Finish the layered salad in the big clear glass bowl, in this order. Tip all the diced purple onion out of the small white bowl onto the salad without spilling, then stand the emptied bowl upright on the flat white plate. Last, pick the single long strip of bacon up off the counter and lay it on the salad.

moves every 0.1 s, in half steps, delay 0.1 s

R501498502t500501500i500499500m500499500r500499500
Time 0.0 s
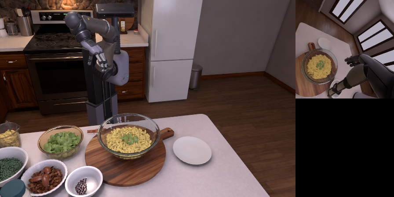C532 R450594465500600500585500447080t513490603i518589604m503590605r489590602e454580538

R498510494500502500500t500509501i500491501m500491500r500491500
R493530483498506499500t500511501i500486501m500488500r500488500
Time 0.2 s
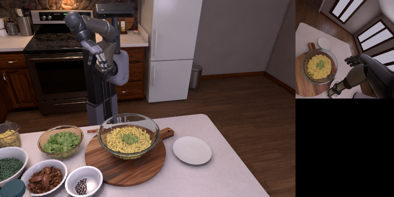C532 R450594465500600500585500447080t513491604i518588605m503589605r489589602e454580538

R488558462495510495500t500514501i500487501m500488500r500489500
R483582445492516494500t500512500i500488500m500488500r500488500
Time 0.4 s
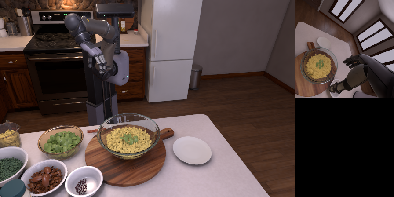C532 R449597464500600500584499445067t513499604i518577605m503580605r490580602e455580537

R477602432492520492500t500512500i500489500m500488500r500488500
R474612426492522492500t500506500i500495500m500492500r500492500
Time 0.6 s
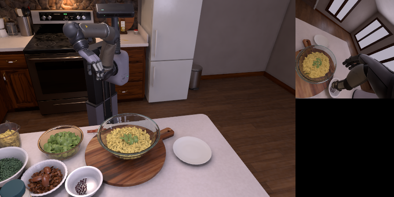C532 R448604458503600497581496441052t513507605i518570606m503573605r490573602e455581536

R473614424492522492500t501512499i500495499r500494500
R473614424490522492500t500502500i500497500m500496500
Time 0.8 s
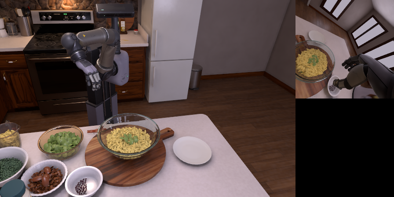C532 R446614452505600495577493437043t513511605i518567606m503567605r490568602e456583532

R473614424490522494500t500501500i500498500m500498500r500497500
R473616424490522492500t501515497i500489499m500493499
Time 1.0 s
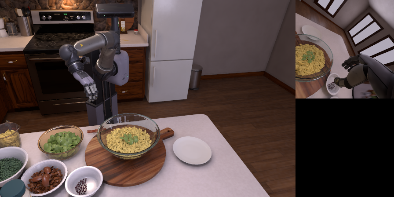C532 R443624445507599492573489432037t513515604i518564605m503565605r490565602e456585528

R473616424490522492500t500502500i500498500m500499500
R473616424490522492500t499498500i500502500e473536439
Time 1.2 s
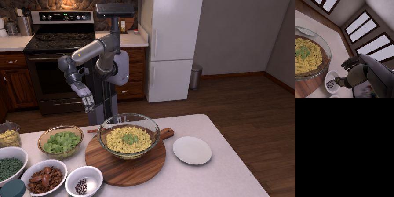C532 R441634438509599489568486428026t513521604i518559605m503562605r490564602e456587523

R473614424490522492500
R473614424492522492500
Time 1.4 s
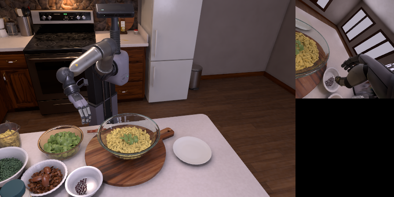C532 R439644431510598486563483424032t513518604i518562605m503563605r490564602e454590518

R473614424492522492500t500498500
R475614424490522492500
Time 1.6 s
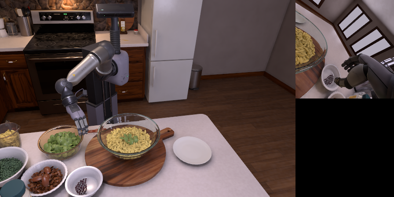C532 R437653425511598483557479421035t512516604i518563605m503564605r490564602e451594513

R478618433490520492500
R482622447492516494500
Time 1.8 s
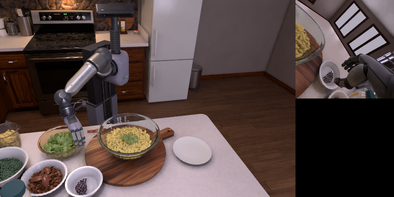C532 R434663418512597480552476418036t512515604i518563605m503564605r490564602e448599507

R489612468
R496592485
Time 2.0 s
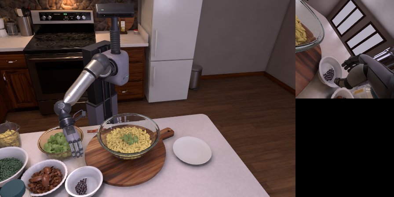C532 R433674413513597477548474416036t512515604i518564605m503564605r490564602e446605502

R501560496
R500530500
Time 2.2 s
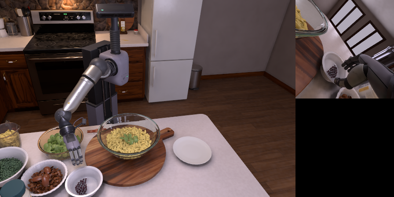C532 R432682412513596477547473416036t512515604i518564605m503564605r490564602e444610499

hold
hold
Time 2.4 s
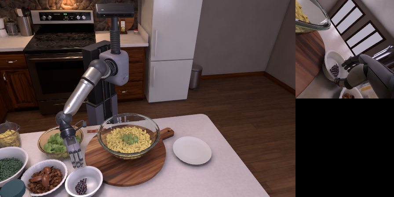C532 R432684412513596477547473416036t512515604i518564605m503564605r490564602e443612498

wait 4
R503496505
hold
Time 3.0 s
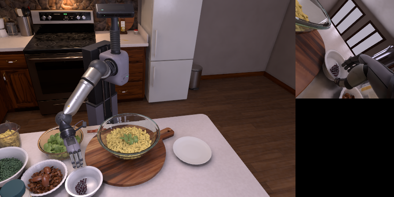C532 R432684412513596476547473416036t512515604i518564605m503564605r490564602e443612498

hold
hold
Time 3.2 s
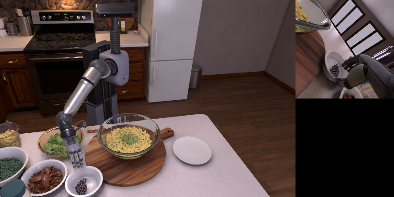C532 R433684412513596476547473416036t512515604i518564605m503564605r490564602e443611498

R501500502
R501514498
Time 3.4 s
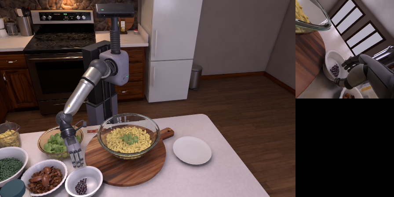C532 R433684412513596476547473416036t512515604i518564605m503564605r490564602e443611498

R502532493
R503548489
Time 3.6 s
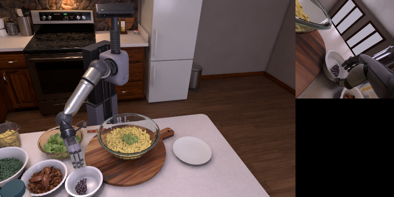C532 R433685412513596476547473416036t512515604i518564605m503564605r490564602e443612498

R505556488
R506556490
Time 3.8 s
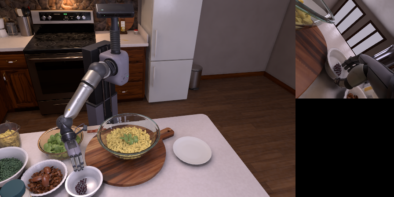C532 R433690411513596477547473416036t512515604i518564605m503564605r490564602e442614496

R507546494
R503530497
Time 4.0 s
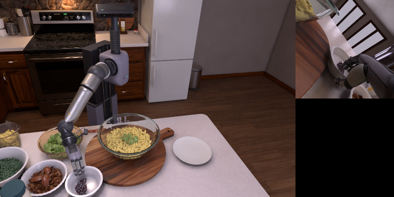C532 R433695410513596477547473416036t512515604i518564605m503564605r490564602e441618495

hold
hold
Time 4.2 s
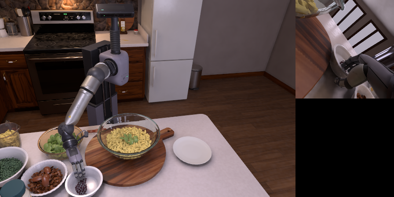C532 R434698409513596477547473416036t512515604i518564605m503564605r490564602e441620494

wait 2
Rt500505500i500495500m500495500r500495500
hold
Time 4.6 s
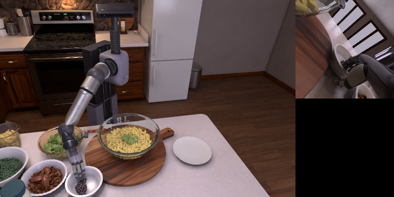C532 R434698409513596476547473416036t512515604i518564605m503564605r490564602e440621494

Ri500495500m500495500r500495500
Rt500504500i500495500m500495500r500494500
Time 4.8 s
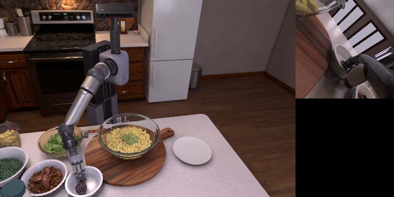C532 R434698409513596477547473416029t512518604i518560605m503560605r490561602e440621494

Ri500495500m500495500r500495500
Rt500503500i500495500m500495500r500494500
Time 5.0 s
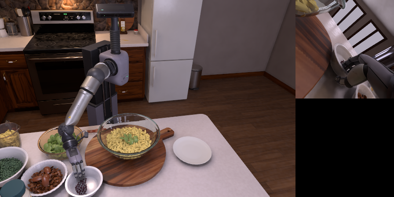C532 R434698409513596477547473416025t513520604i518557605m503558605r490558602e440621494

Rt500503500i500495500m500495500r500494500
Rt500504500i500495500m500495500r500494500
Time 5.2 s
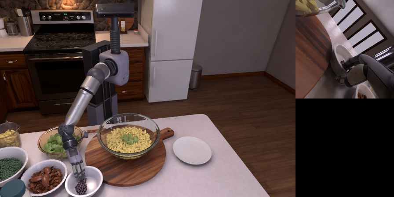C532 R434698409513596476547473416020t513522604i518554605m503554605r490554602e440621494

Rt500504500i500495500m500495500r500494500
Rt500504500i500494500m500495500r500499499
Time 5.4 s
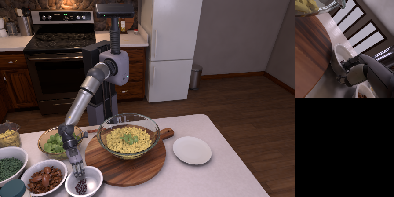C532 R434698409513596476547473416015t513524604i518551605m503551605r489551603e440621494

Rt500504500i500494500m500494500
Rt500504500i500494500m500494500
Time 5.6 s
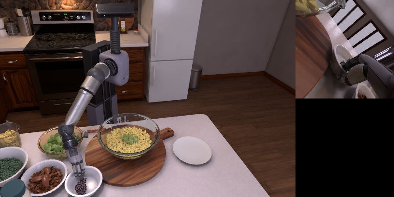C532 R434698409513596476547473416009t513526604i518548606m503548606r489548603e440621494

Rt500504500r500501500
Rt500504500i500497499m500499499
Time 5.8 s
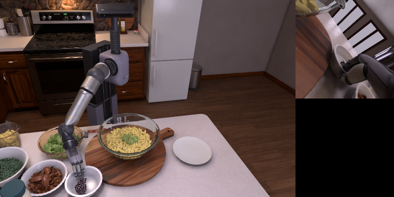C532 R434698409513596476547473416003t513529604i518545606m503545606r489549602e440621494

R501492504496500499500t500501500m500498499
R500480506491500496500t501515494i499489496m500494497r500499500
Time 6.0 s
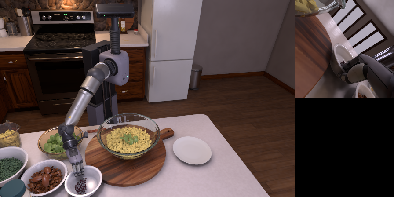C532 R434698409513596476547473416001t513530605i518543606m503544606r489550602e440621494

R498464509485500492500t504529485i498481491m501489495r500497499
R495448514480500489500t506537476i497475486m501487493r501495498
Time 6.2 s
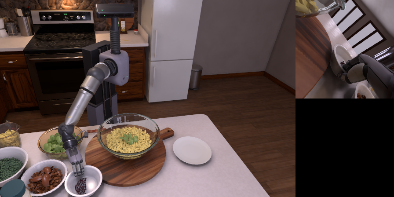C532 R434697409514596475547471416000t513531604i518543606m503543605r489550602e440620494

R494438516475500486500m501487492r501495498
R492432517474502486500i497475485m500486492e478456518
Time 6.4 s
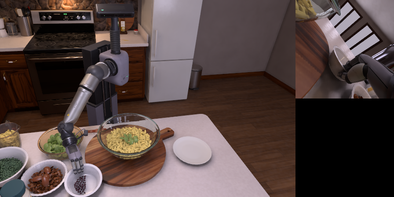C532 R434693410517594470546465418000t513533603i518542605m505543605r490548601e439617495

R493436514474500486500i497474485r500497499
R495446512478500489500
